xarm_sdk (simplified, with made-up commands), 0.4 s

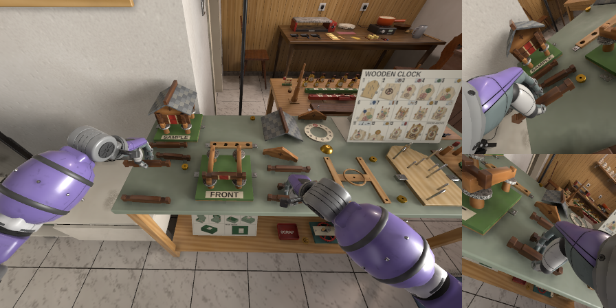R 428 -198 21, 0 0 -100, 100 -10 0, 21, tips 15 29 124, 24 64 125, 6 65 125, -10 41 66. L 538 302 77, 0 0 -100, -100 3 0, 11, tips 15 -33 124, 24 -59 125, 7 -59 125, -10 -43 56. Base. Head 0 48. Camera 148 0 553, 67 0 -74, 0 -100 0
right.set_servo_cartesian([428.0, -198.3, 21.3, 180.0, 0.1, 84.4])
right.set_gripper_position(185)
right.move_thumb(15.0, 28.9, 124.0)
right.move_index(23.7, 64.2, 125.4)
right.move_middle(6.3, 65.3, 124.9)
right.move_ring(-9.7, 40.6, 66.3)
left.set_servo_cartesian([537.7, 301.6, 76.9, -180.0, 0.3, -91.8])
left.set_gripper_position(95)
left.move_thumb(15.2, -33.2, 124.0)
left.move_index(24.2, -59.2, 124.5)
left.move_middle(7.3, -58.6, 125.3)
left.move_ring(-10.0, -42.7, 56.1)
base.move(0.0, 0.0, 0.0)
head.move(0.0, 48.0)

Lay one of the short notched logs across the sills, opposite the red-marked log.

right.set_servo_cartesian([428.0, -198.3, 19.3, 179.9, 0.0, 84.4])
right.set_gripper_position(86)
right.move_thumb(15.1, 33.8, 124.0)
right.move_index(23.7, 56.4, 125.5)
right.move_middle(6.3, 59.0, 125.0)
right.move_ring(-9.7, 40.6, 65.5)
left.set_gripper_position(0)
left.move_thumb(15.3, -51.8, 117.2)
left.move_index(22.8, -52.1, 121.9)
left.move_middle(5.9, -47.0, 119.5)
left.move_ring(-9.9, -41.9, 55.7)
